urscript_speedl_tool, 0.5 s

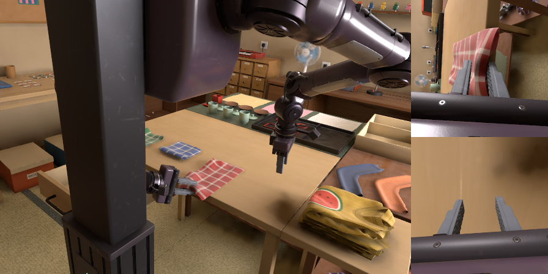R 285 461 879, 10 98 14, -45 17 -88, 45. L -12 539 835, 84 34 43, -23 93 -30, 23. Base. Camera 1332, 2 39 92, 100 -6 0

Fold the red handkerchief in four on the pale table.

speedl(in_tool([0.000, 0.000, 0.000, 0.00, 0.00, 0.00]), a=5) # right
rq_move(150) # right
speedl(in_tool([0.000, 0.003, -0.013, -0.06, 0.00, -0.03]), a=5) # left
rq_move(202) # left
set_base([0.000, 0.000, 0.000])
